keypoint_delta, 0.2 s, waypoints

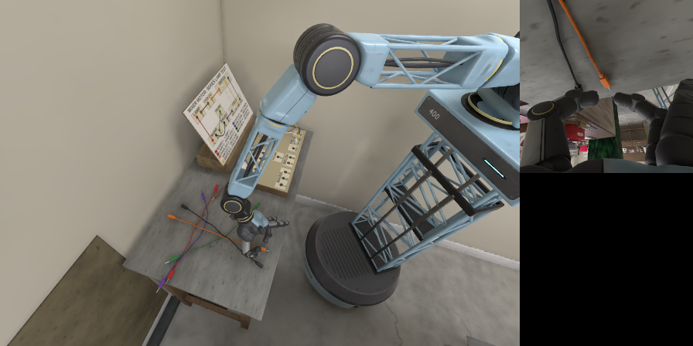R 64 892 334, 39 89 -23, 62 -6 79, 23, tips 0 -24 158, 30 122 159, 0 22 160, -30 125 157. Base. Camera 1732, 5 79 61, 100 -6 0

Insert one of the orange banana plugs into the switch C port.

R500523501502499502498499494t500500500i500503497m500500500r500500500 B500500500
